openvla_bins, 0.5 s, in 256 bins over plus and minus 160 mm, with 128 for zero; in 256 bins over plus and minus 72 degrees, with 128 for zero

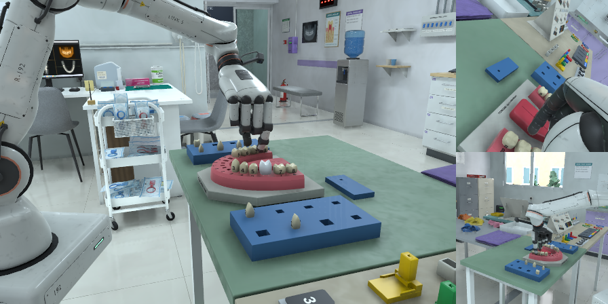R 65 -26 860, 3 96 26, 44 22 -87, 23, tips 21 34 176, 21 98 178, 9 60 101, -14 57 89, -31 57 81. Base. Camera 301, -2 -96 -28

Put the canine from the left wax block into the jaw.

97 97 158 127 67 112 42 128 128 128 128 128 128 128 129 131 128 128 130 128 128 130 128 128 128
